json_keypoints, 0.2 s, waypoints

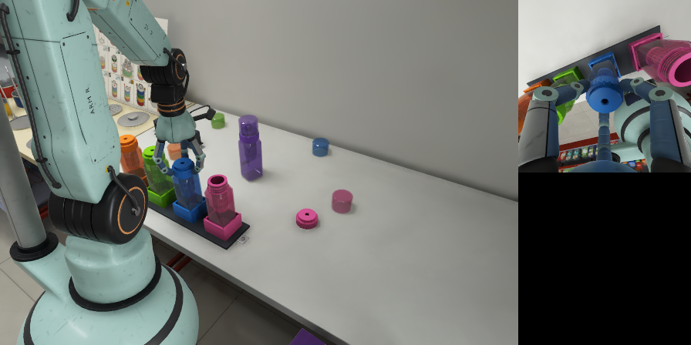R 236 93 159, 0 1 -100, -79 -61 0, 50, tips 0 -32 146, 29 16 146, -29 16 146. Base. Camera -244 -507 671, 64 49 -59, 58 -81 -5
{"arm": {"points": [235.6, 91.8, 278.8, 263.2, 114.2, 158.9, 207.9, 71.5, 158.6], "thumb": [0.0, -32.3, 145.7], "index": [28.8, 16.2, 145.6], "middle": [-29.5, 15.9, 146.0]}, "base": [0.0, 0.0, 0.000]}

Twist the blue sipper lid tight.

{"arm": {"points": [235.6, 92.1, 278.9, 257.4, 109.8, 159.0, 213.8, 76.4, 158.8], "thumb": [0.0, -23.5, 143.1], "index": [15.8, 10.7, 142.1], "middle": [-15.4, 10.0, 141.5]}}
